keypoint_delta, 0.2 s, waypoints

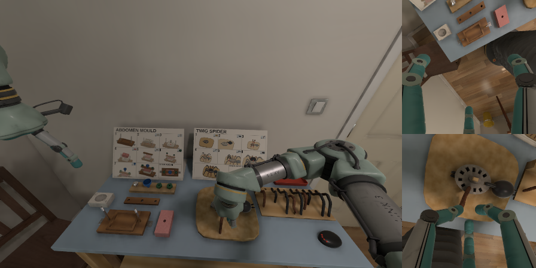R 99 512 295, 10 96 27, 96 -2 -28, 26, tips 0 -20 146, 18 11 146, -18 11 146. L -394 231 256, 0 100 0, 100 0 -1, 142, tips 0 82 147, 71 -41 147, -71 -41 147. Base. Camera 627, 0 50 87, 100 0 0

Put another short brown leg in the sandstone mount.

R606496552495498499487499511t500502500i498499500m503498499 L500500500500500500500500500 B501501500
